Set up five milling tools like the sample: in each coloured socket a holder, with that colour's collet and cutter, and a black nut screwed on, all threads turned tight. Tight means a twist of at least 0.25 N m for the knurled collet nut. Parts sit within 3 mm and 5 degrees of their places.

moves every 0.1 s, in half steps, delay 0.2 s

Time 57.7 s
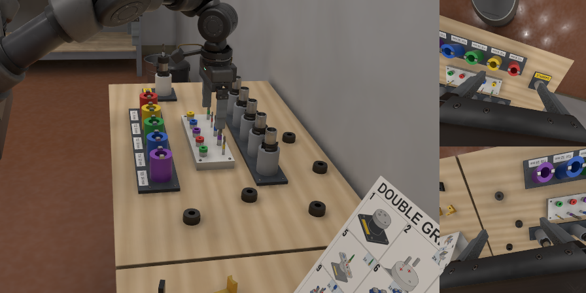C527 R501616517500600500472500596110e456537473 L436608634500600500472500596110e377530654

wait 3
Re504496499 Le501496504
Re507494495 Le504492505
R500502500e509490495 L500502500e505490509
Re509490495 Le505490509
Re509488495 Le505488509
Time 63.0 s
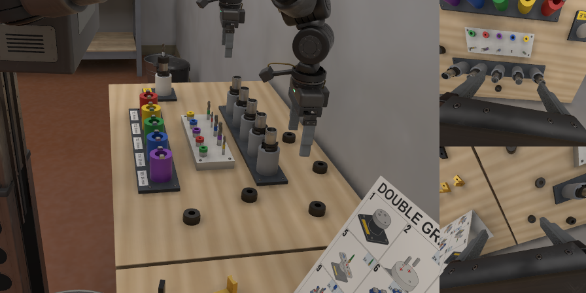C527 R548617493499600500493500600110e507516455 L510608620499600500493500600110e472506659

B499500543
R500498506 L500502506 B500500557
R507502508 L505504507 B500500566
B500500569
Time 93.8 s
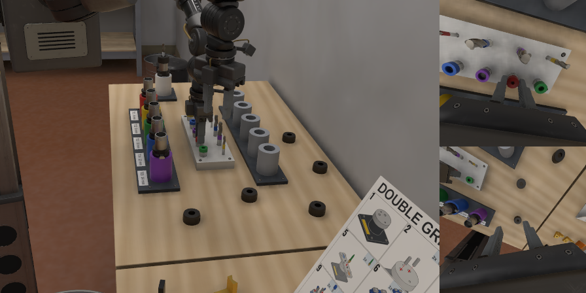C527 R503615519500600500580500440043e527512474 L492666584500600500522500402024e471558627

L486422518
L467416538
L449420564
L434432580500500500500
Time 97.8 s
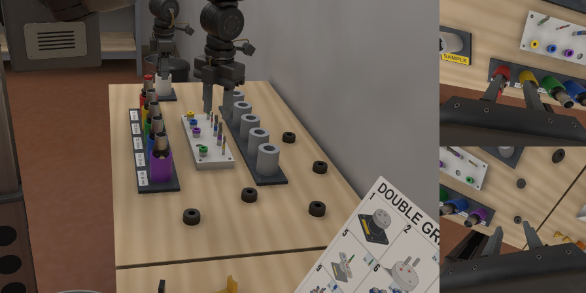C527 R503615519500600500580500440043e527512474 L465639634500600500522500402045e437541676

L566576477e555554447
L541572484e535552461
L521556494
L504532500
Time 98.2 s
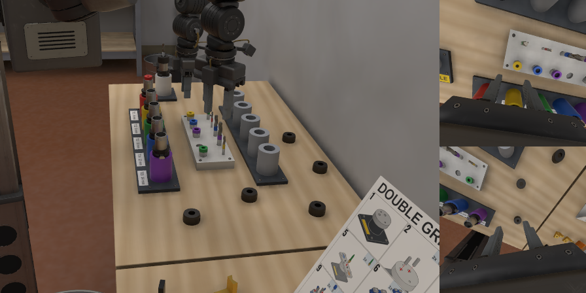C527 R503615519500600500580500440043e527512474 L481653629499600500522500402045e449550666

hold
hold
hold
hold
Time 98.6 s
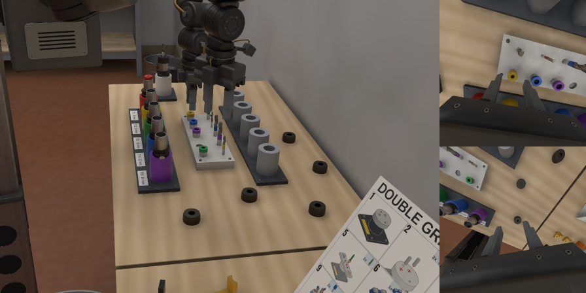C527 R503615519500600500580500440043e527512474 L483659628500600500522500402045e449553665

L500518500
L500534500
L499538498
L500528500500500500460
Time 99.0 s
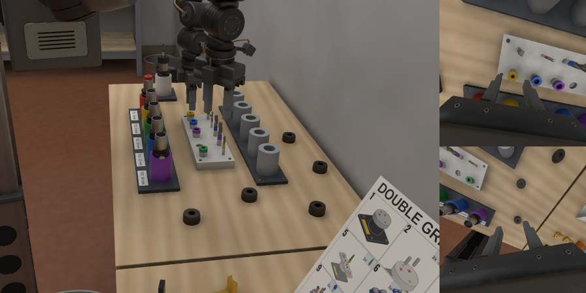C527 R503615519500600500580500440043e527512474 L482661628500600500522500402045e449556664

L500518500500500500460
L500508500500500500460
L499502498500500500468
hold
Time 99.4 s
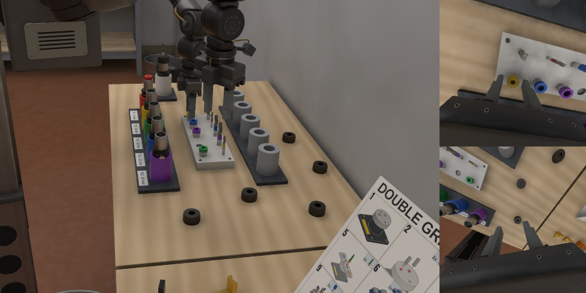C527 R503615519500600500580500440043e527512474 L483666628500600500522500402026e450559663

hold
hold
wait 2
L500470500
L495438498
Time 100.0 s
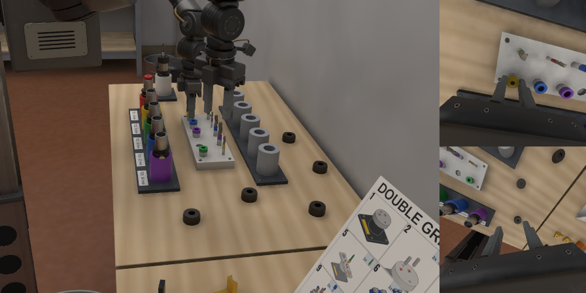C527 R503615519500600500580500440043e527512474 L483666628500600500522500402024e450559663

L478404491
L452392482
L429390471e479424529
L412402465e482430522
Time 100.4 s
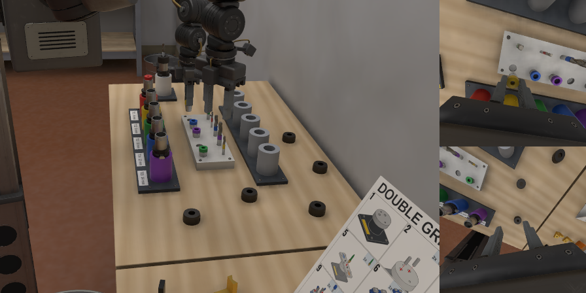C527 R503615519500600500580500440043e527512474 L478650626500600500522500402024e447548668

Re500498500 L400418461e488442513
L402436460501500502500
L418470469
L445500478
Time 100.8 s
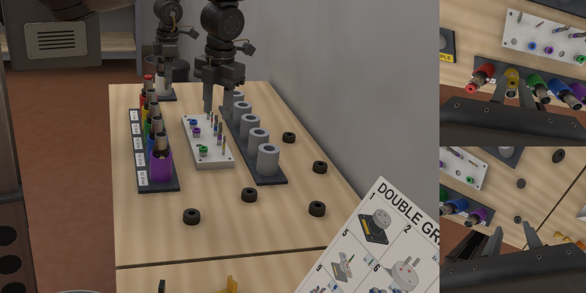C527 R503615519500600500580500440043e527512474 L460633619501600500522500402024e444536671

L470512490
hold
hold
L499498498
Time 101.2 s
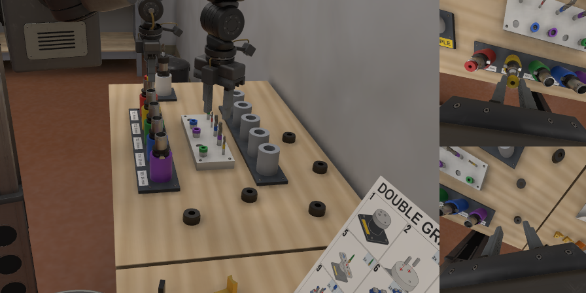C527 R503615519500600500580500440043e527512474 L452633616500600500522500402024e445538670

hold
hold
hold
L500520500
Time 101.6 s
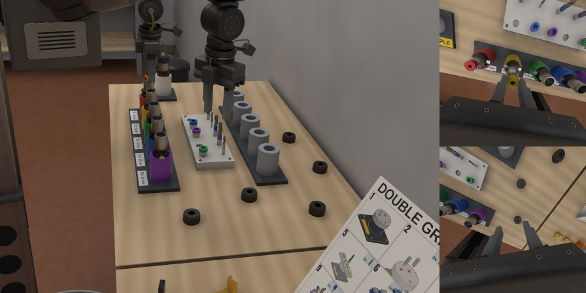C527 R503615519500600500580500440043e527512474 L452633616500600500522500402024e445537670

L500540500
L498544501
L501532502
L500518500
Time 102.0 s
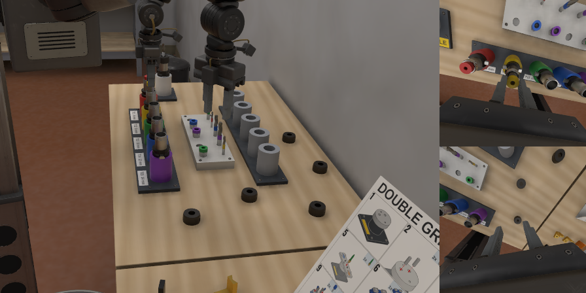C527 R503615519500600500580500440043e527512474 L452639616500600500522500402024e445543670

L499508498500500500512
hold
hold
hold
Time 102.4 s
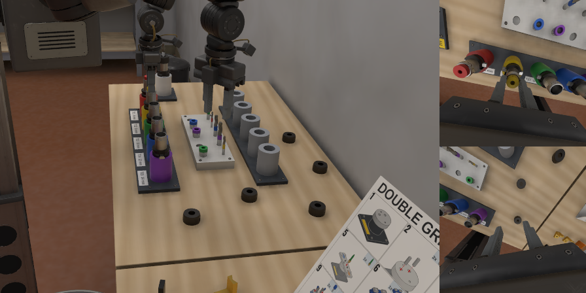C527 R503615519500600500580500440043e527512474 L452642616500600500522500402036e445545670

hold
hold
L503478501
L513462500500500500506
L544476496
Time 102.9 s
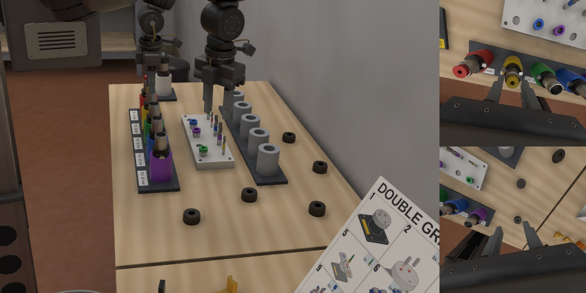C527 R503615519500600500580500440043e527512474 L452640616500600500522500402036e445544670

L576510493500500500509e527496475
L600540492e535516468
L609556493
L603570495
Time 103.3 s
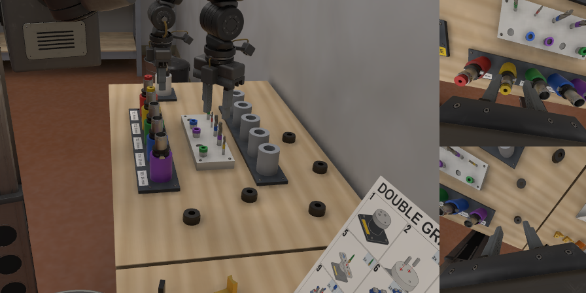C527 R503615519500600500580500440043e527512474 L465640615500600500522500402045e450542666

L590574494
L562570496
L537558497
L515534501
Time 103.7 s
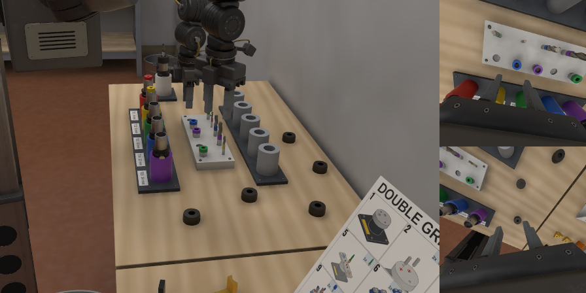C527 R503615519500600500580500440043e526512474 L485656614499600500522500402045e456552657

hold
hold
L499500498
hold
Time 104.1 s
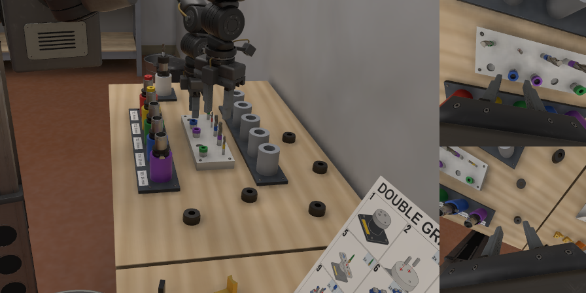C527 R503615519500600500580500440043e527512474 L486659614500600500522500402045e457556655

L499510498
L500526500
L500536500
L500534500
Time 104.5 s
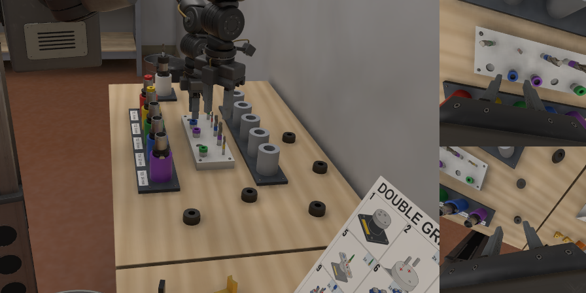C527 R503615519500600500580500440043e526512474 L486661613500600500522500402045e457557655

L500522500500500500460
L500512500500500500460
L502504499500500500460
L500500500500500500469
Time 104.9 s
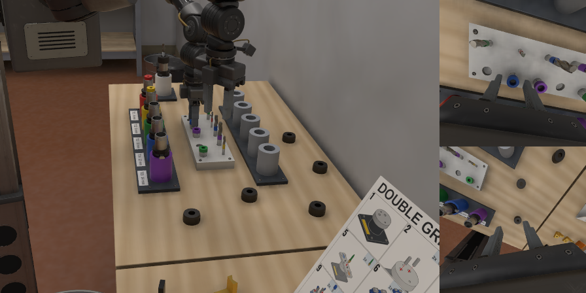C527 R503615519500600500580500440043e526512474 L486666614500600500522500402031e457561654

L500500500
hold
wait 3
L500470500
L498438494
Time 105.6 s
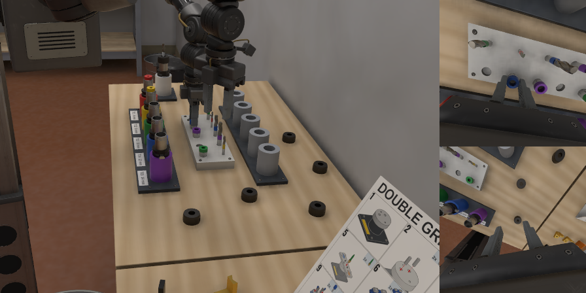C527 R503615519500600500580500440043e526512474 L486667614500600500522500402024e457561654

L488412473e509438507
L471404447e520434490
L459408419
L452420401
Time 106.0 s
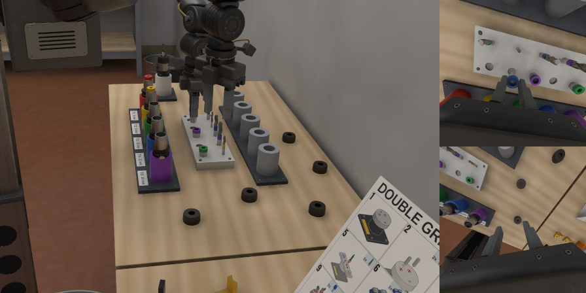C527 R503615520500600500580500440043e527512474 L484654610500600500522500402024e459551655

L448438391
L446446386500500500500e555454407
L444456384e556450393
L443466389e548466390
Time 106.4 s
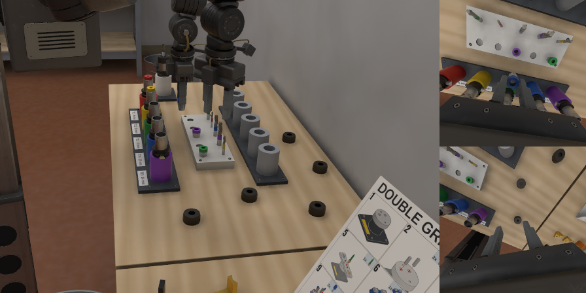C527 R503615519500600500580500440043e527512474 L475639591500600500522500402024e467542642

L452482407
L466494434
L481502467
hold
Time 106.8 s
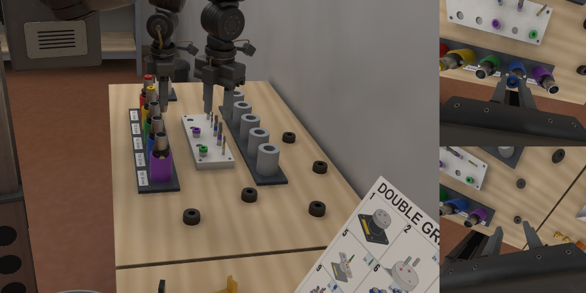C527 R503615519500600500580500440043e527512475 L464633570500600500522500402024e475539623

hold
hold
hold
L497520497
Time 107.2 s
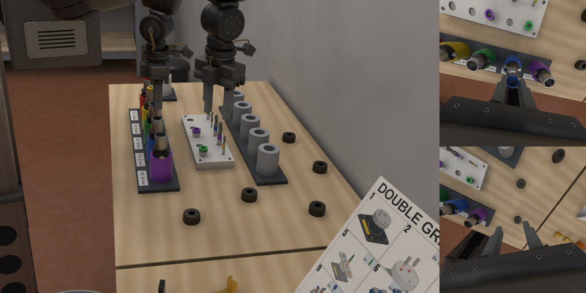C527 R503615519500600500580500440043e527512474 L463633568500600500522500402024e475539621

L497538497
L496542500
L499532503
L499520503
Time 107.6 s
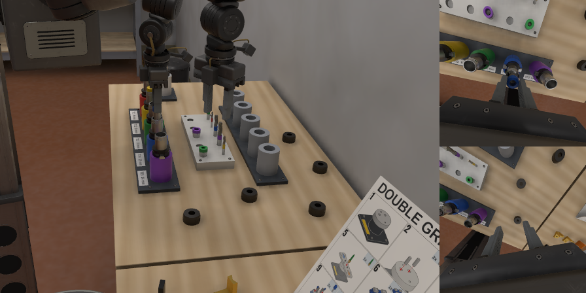C527 R503615519500600500580500440043e527512474 L462638567500600500522500402024e475544621

L500508500500500500512
hold
hold
hold
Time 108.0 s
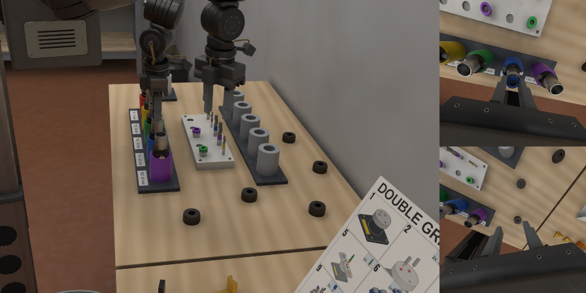C527 R503615519500600500580500440043e527512474 L462642568500600500522500402033e475547621

hold
hold
R509498479 L503478501500500500503
R520496456 L513460500500500500506
R531494430 L546468502
